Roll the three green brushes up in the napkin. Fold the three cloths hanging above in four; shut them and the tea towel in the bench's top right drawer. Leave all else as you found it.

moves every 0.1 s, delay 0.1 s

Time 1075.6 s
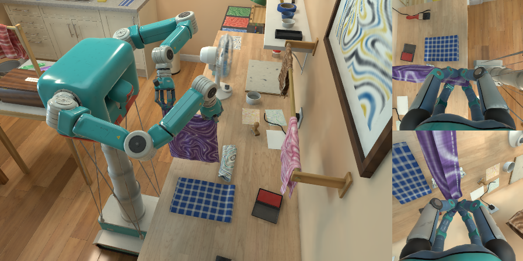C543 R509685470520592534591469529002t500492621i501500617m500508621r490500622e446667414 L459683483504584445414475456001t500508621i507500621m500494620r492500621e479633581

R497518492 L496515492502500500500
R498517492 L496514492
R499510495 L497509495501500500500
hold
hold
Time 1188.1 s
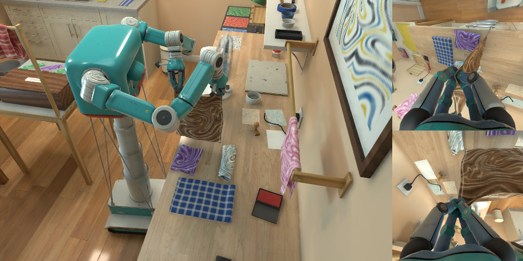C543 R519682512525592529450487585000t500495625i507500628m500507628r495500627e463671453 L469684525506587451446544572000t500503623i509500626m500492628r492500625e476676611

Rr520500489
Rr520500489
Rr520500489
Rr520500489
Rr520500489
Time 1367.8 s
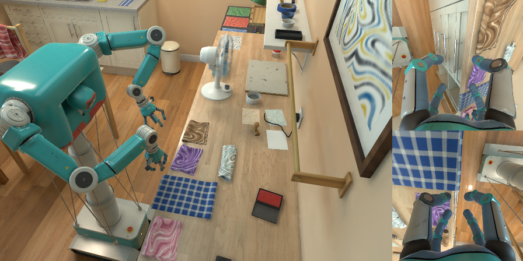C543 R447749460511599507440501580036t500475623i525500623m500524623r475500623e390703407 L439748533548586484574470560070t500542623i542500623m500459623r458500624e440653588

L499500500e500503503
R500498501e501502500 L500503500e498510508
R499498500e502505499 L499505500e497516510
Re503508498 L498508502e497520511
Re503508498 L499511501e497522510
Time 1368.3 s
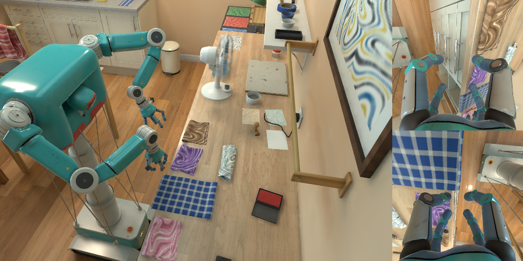C543 R448749461511599507439501580036t500475623i525500623m500524623r475500623e390704407 L439750533548586484574470561070t500542623i542500623m500459623r458500624e439657591

Re503510498 L500514500e497524509
Re504511498 L500516500e497526509
R499498499e505512498 L499517500e497528509
R499497500e505512499 L499518500e497529508
Re505512499 L499519500e497530508
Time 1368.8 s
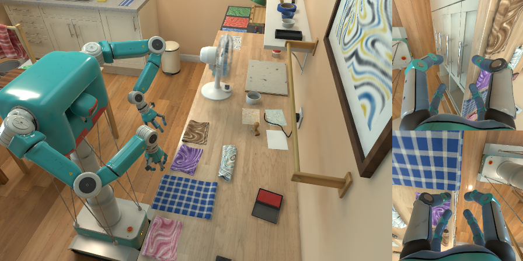C543 R447748460511599507439501580036t500475623i525500623m500524623r475500623e392710406 L439759533548586484574470561070t500542623i542500623m500459623r458500624e437670596

Re505512499 L499520500e496530507
Re505512500 L499520500e496530507
Re505512500 L500520500e496529507
Re506511500 L499519500e496528507
R499499500e506511500 L499517500e496527507
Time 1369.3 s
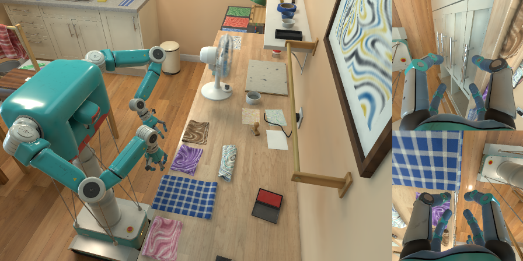C543 R447748460511599507439501580036t500475623i525500623m500524623r475500623e395716405 L439771533548586484574470561070t500542623i542500623m500459623r458500624e435686600

Re505511500 L499515501e496525507
Re504509500 L499512501e496522506
Re503507500 L499510500e496519505
R499499500e502505500 L499507500e496517505
Re501503500 L500504500e496514505
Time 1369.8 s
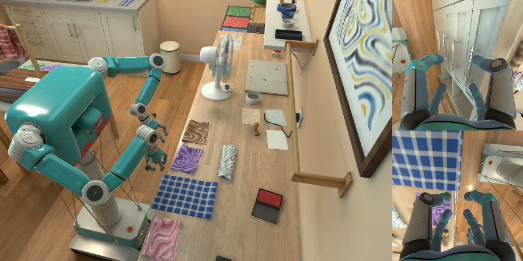C543 R447748460511599507439501580036t500475623i525500623m500524623r475500623e398721405 L438778533548586484574470561070t500542623i542500623m500459623r458500624e434699603

Le496510505
hold
hold
hold
L503506495500500495500t500497499i496500499m500504499r504500499
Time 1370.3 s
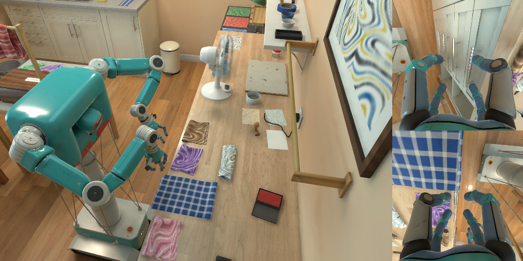C543 R447748460511599507439501580036t500475623i525500623m500524623r475500623e398722405 L439779533548586484574470561070t500542623i542500623m500459623r458500624e432703605

L507512490500500489500t500492499i489500498m500511498r511500498
L508514487500500486500t500496499i494500499m500505499r506500499
L508513488499500486500t500489498i484500497m500516497r516500497
L508513488499500487500t500500501i502500501m500498501r498500501
L508513488500500487500t500500501i502500501m500498501r498500501
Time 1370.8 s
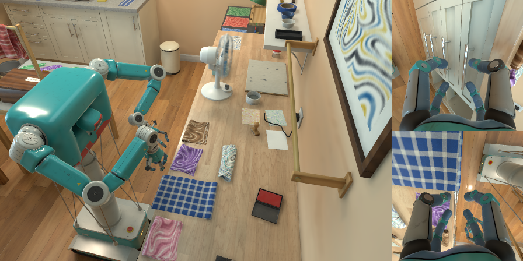C543 R447749460511599507439501580036t500475623i525500623m500524623r475500623e398722405 L443786527564575484566456561048t500532622i529500621m500470621r470500621e432713598

R500499501 L508513488500499487500m500495502
L508513488499500486500i501500501m500499501r499500501
L508513488499500486500t500496499i494500499m500506499r506500499
L509514488499500487500t500497500i498500500m500502500r502500500
L513512490499500489500t500494499i491500498m500509498r509500498
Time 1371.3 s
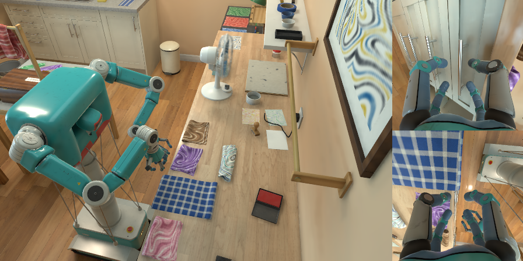C543 R448749461511599507439501580036t500475623i525500623m500524623r475500623e398722406 L448793521581557483553442562050t500532622i531500623m500469623r469500623e430725589

L517511492499500491500t500499501i500500501m500500501r500500501
L520511493498500492500t500497500i495500499m500505499r505500499e498508487
L519510494498500492500t500501501i503500501m500497501r497500501
L512505496
hold
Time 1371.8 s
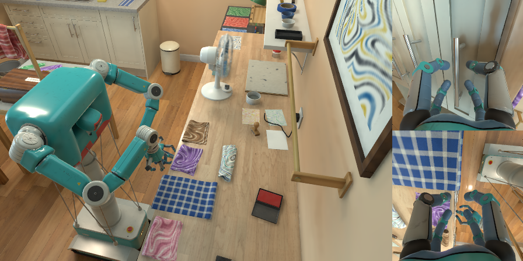C543 R448749460511599507439501580036t500475623i525500623m500524623r475500623e398722406 L458799516589543482543436563044t500529623i528500623m500471623r472500623e428732582

Lt500501500
hold
L500499500t500499500i499500500m500501500r501500500
L504502499t500495499i494500499m500506499r506500499
L507504498t500497500i497500500m500503500r503500500
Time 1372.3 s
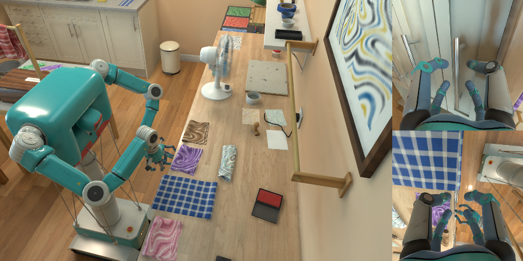C543 R447749461511599507439501580036t500475623i525500623m500524623r475500623e398722406 L459799516589543482544436563046t500530623i530500623m500470623r470500623e428732581

L509504498t500495499i492500498m500508498r508500498
L509504497t500488496i484500494m500516494r517500494
L510505497t500497499i496500499m500504499r504500499
L509505497t500492497i489500496m500511496r511500496
L505502499t500505503i507500504m500493504r492500504
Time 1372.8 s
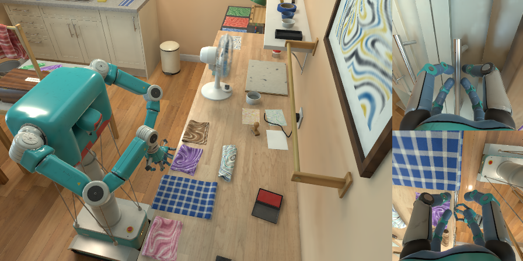C543 R447749460511599507440501580036t500475623i525500623m500524623r475500623e398722406 L464803515589542482543436563025t500520621i518500620m500482620r482500620e428733579

hold
hold
Lt500496501i497500501m500503501r503500501
Li495500500m500505500
Lt500494500i494500500m500506500r506500500
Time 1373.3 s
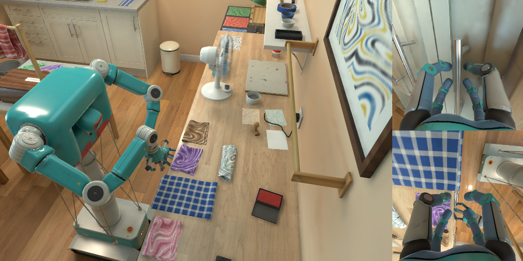C543 R447749460511599507440501580036t500475623i525500623m500524623r475500623e398722406 L465803514589543482544436563030t500522624i521500623m500478623r478500624e428733579

Lt500494500i494500500m500506500r506500500
Lt500494500i495500500m500505500r506500500
Lt500494500i494500500m500506500r506500500
Lt500494500i494500500m500506500r506500500
Lt500497499i494500499m500506499r506500499
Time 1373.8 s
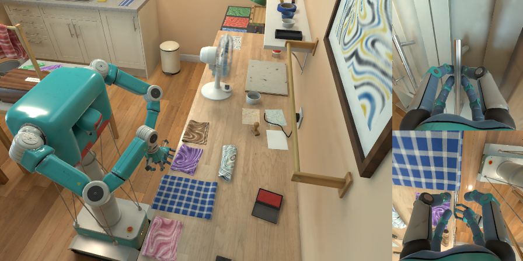C543 R447749460511599507440501580036t500475623i525500623m500524623r475500623e398722406 L465803514589543482544436563013t500513624i513500624m500486624r486500624e428733579

Lt500500499i494500499m500506499r507500499
Lt500500499i499500500r506500500
L499499500t500488494i487500492m500513492r513500492
Lt500478487i474500481m500525481r525500480
Lt500473481i467500470m500532471r533500469
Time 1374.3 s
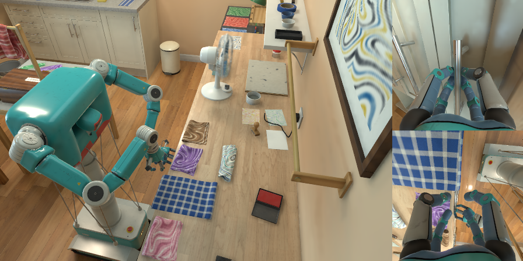C543 R448749460511599507440501580036t500475623i525500623m500524623r475500623e398722406 L466803514589543482543436563003t500509622i508500622m500492622r493500623e428733579

Lt500477482i470500473m500530473r530500472
Lt500478483r528500474
Lt500504502i501500503m500499503r499500503
Li499500503m500501503r500500503
Lt500502501i500500501m500498501r498500501
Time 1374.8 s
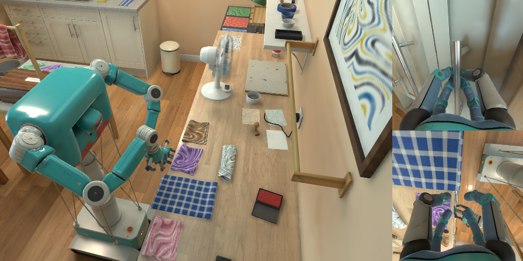C543 R448749460511599507440501580036t500475623i525500623m500524623r475500623e398722406 L466803514589543482544436563003t500509623i507500623m500493623r494500623e428733579

Lt500489493i485500489m500515489r515500489
Lt500479486i473500477m500527477r527500477
Lt500476481i468500469m500532470r532500470
Lt500478483i470500472m500531472r530500472
Lm500530473
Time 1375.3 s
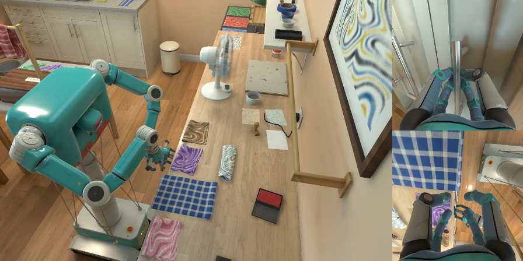C543 R448749460511599507440501580036t500475623i525500623m500524623r475500623e398722406 L466803514589543482543436563000t500506621i505500621m500494621r496500621e428733579

R498498500 L494498500r529500473
L493498500
L492499501
L490499502
L488499502
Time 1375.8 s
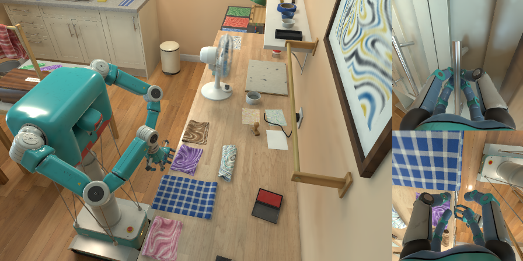C543 R448749460511599507440501580036t500475623i525500623m500524623r475500623e398722405 L466803515589542482543436563000t500507621i505500621m500494621r496500621e428733579

L485499503
L482499503500500501500
L481499503501500502500
L483499503
L485499503500501501500e499500501
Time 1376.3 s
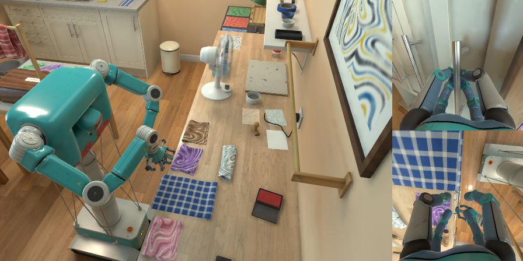C543 R447749460511599507440501580036t500475623i525500623m500524623r475500623e398722405 L460803516588544483544436563000t500506621i505500621m500494621r496500621e427734580

L487499502500500501500
L487499502500500501500
L489499502500500501500
L492499501
hold
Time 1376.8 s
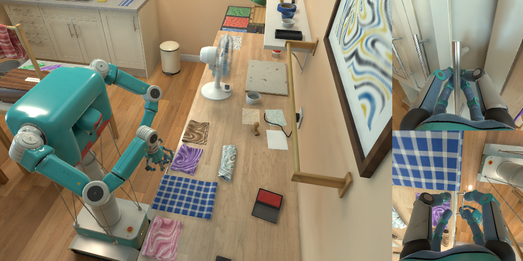C543 R447749460511599507440501580036t500475623i525500623m500524623r475500623e398722405 L455803517587545483545437563000t500506621i505500621m500494621r496500621e426734581

hold
L490499502500500502500
L482499503501500505500
L477499504501500506500
L477499504501500505500
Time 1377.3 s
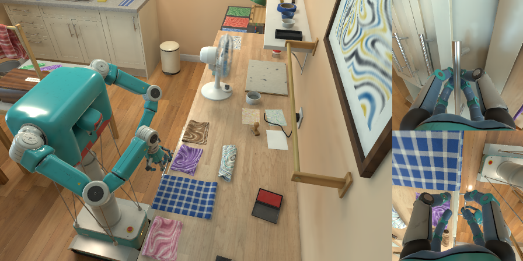C543 R448749460511599507440501580036t500475623i525500623m500524623r475500623e398722405 L452803517585549483548438562000t500506621i505500621m500494621r496500621e426734582

L479499504501500505500r529500474
L479499504501500506500
L479499504501500506500
L478499504501500506500e500501502
L478499504501500505500
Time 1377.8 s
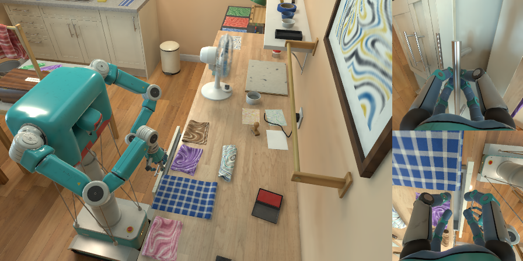C543 R448749460511599507440501580036t500475623i525500623m500524623r475500623e398722405 L442804519580557484554442561000t500506621i505500621m500494621r496500620e425735584

L479499504501501505500
L479499504501500506500
L479499504501500506500
L478499504501500506500
L479499504501500505500
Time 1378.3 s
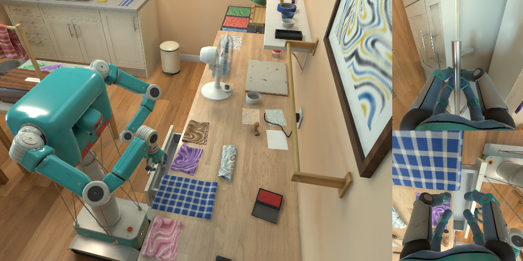C543 R448749460511599507440501580036t500475623i525500623m500524623r475500623e398722405 L432804521574565485559446560000t500506621i505500621m500494621r496500620e425736586

L479499504501500505500
L479499504501500506500
L478499504501500506500
L478499504501500506500e498502500
L479499504501500505500
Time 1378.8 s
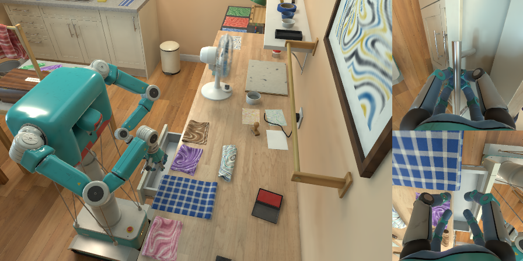C543 R448749460511599507440501580036t500475623i525500623m500524623r475500623e398722405 L422804523568572486564451559000t500506621i505500621m500494621r496500621e423737587

L481499504501500505500
L487499502
L493499501
Lt500481487i473500477m500528477r526500478
Lt500480485i472500475m500529475r528500476
Lt500479484i470500473m500530473r529500474
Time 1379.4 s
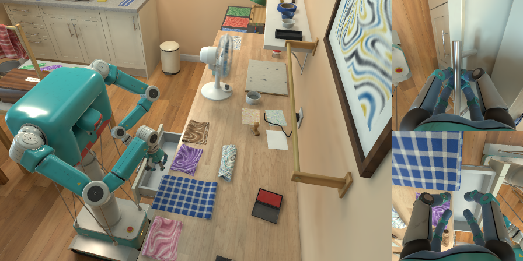C543 R448749460511599507440501580036t500475623i525500623m500524623r475500623e398722405 L417804524563576487567454559000t500506621i505500621m500494621r496500621e422738587

R500498500 L499499500 B499500500
R502499499 L501499499 B497500500
R503498499 L502499499 B496500501
R504498499 L504499499 B494500501
R507499499 L506499498 B492500502
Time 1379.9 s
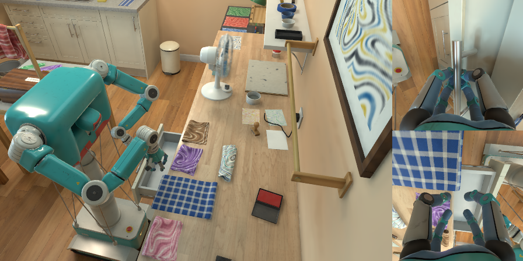C543 R448749460511599507440501580036t500475623i525500623m500524623r475500623e397721406 L417804524563576487567454559000t500506621i505500621m500494621r496500621e421738587

R508498498 L508498498 B490500502
R510498497 L510498498 B489500503
R511498497 L511499497 B488500504
R512499497 L512499497 B486500504
R512498497 L513498497500500500500 B485500503
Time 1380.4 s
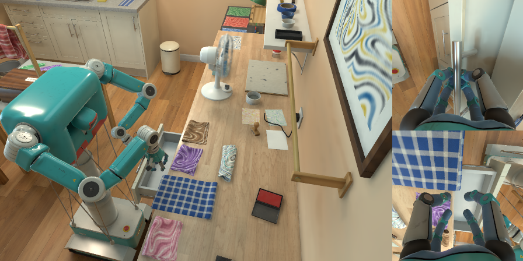C543 R448749461511599507439501579036t500475623i525500623m500524623r475500623e394719408 L417804525563576487567454559000t500506621i505500621m500494621r496500621e417736589

R512498496 L513498496 B484500503
R514499495 L514498496 B484500503
R515499495500501500500 L515498496500501500500 B484500503
R514498495 L515498496 B484500503
R513498496 L515498496 B483501503
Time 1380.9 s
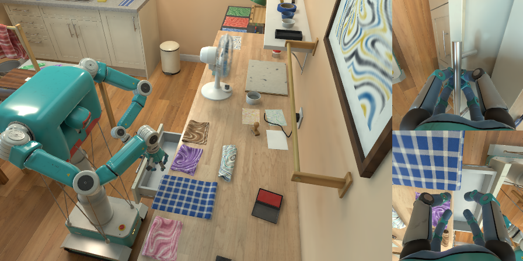C543 R448749461511599508439501579036t500475623i525500623m500524623r475500623e389716413 L417804525563577487567454559000t500506621i505500621m500494621r496500621e411732591

R513498496 L514498496 B484501503
R513498496 L514498497e506492497 B485501504
R513499496 L513498497 B485501504
R512499496 L512498497 B486501504
R510498497 L510498497 B488501504
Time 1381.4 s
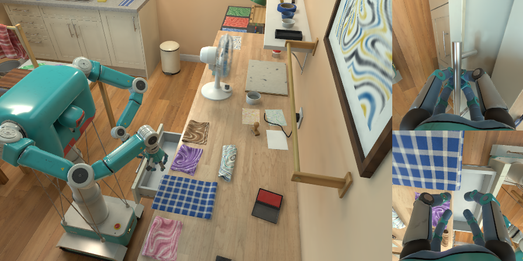C543 R448749461511599508439500579036t500475623i525500623m500524623r475500623e383712418 L416804525563577488567454559000t500506621i505500621m500494621r496500621e405729592

R509498498 L509498498500501500500 B489501504
R508498498500501500500 L508498498 B490501504
R505498498 L506498499 B492501504
R504499498 L504498499 B494501503
R502499498 L502498499 B496501503
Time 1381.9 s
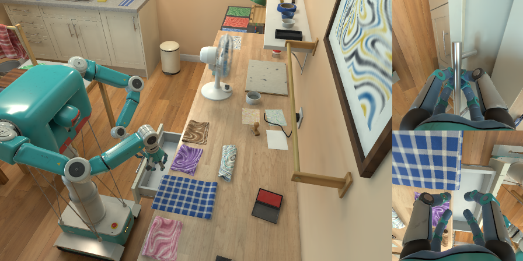C543 R448749461510599508439500579036t500475623i525500623m500524623r475500623e380709423 L416804525563577487567454559000t500506621i505500621m500494621r496500621e400727592

R501498499
R499498499 L499498500
R498498499 L499498500
R498498498499501499500
L499498500500501500500
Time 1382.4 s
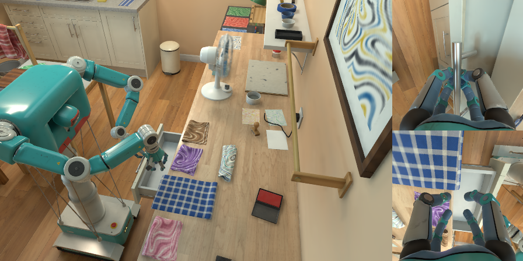C543 R448749461511599508439500579036t500475623i525500623m500524623r475500623e379709423 L416804525563577488567454559000t500506621i505500621m500494621r496500621e399727592

R499499499
hold
Lt500484489i476500481m500524481r523500481
Lt500483488i476500480m500525480r524500480
L499498500t500488493i482500488m500518488r517500488
